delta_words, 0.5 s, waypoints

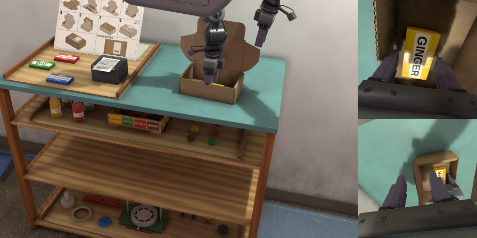R 329 636 1522, -13 99 5, -36 0 -93, 44. L 150 815 1500, 0 100 -1, 35 0 94, 68. Base. Camera 860, 1 55 83, 100 -2 0

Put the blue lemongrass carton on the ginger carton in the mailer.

R up 1 away 1 L left 79 up 70 away 9 tipaway 0 open 6 B500500500
